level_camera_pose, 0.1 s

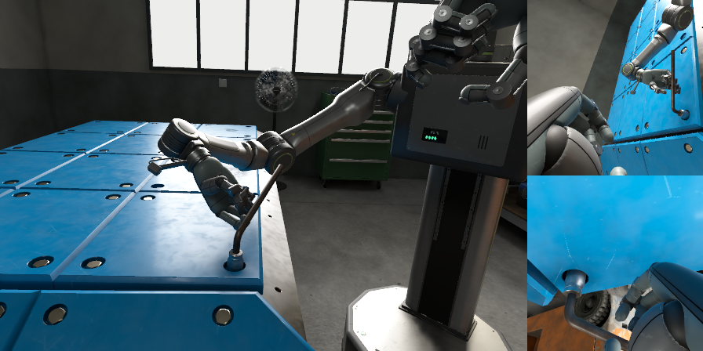R -25 278 650, 69 2 -72, 25 93 27, 13, tips 21 34 128, 21 78 130, 8 52 88, -11 48 79, -25 46 71. L 186 18 372, -54 84 -12, 58 26 -77, 19, tips 20 -30 128, 20 -82 130, 7 -52 88, -12 -48 78, -26 -47 71. Camera 398, 1 29 96, 100 -4 0
R494570412569502428525593527013t500500500i500500500m500500500r500500500l500500500 L547505343446584488558526423019t500500500i500500500m500500500r500500500l500500500

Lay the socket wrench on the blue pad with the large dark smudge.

R497569410569506428524592531013i499500500 Lt500501500
